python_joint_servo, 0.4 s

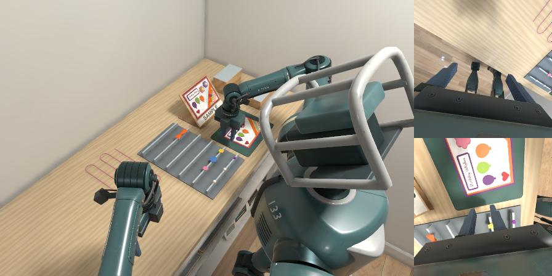R joints 30 96 -48 117 -93 72 -49, 320 -444 51, 0 1 -100, -95 30 0, 32. L joints 101 35 -83 109 -77 100 -104, 402 110 229, 0 0 -100, 0 -100 0, 110. Torso joints 421. Base. Camera 173 421 920, 18 -68 -71, -96 -29 2
right.servo_j([0.523, 1.684, -0.836, 2.038, -1.615, 1.250, -0.862])
right.gripper.move(0.032)
left.servo_j([1.758, 0.612, -1.444, 1.902, -1.347, 1.740, -1.823])
left.gripper.move(0.110)
torso.move(0.421)
base.move(0.000, 0.000, 0.000)

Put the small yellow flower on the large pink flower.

right.servo_j([0.542, 1.532, -0.781, 2.142, -1.717, 1.380, -0.644])
left.servo_j([1.758, 0.613, -1.444, 1.903, -1.346, 1.740, -1.822])
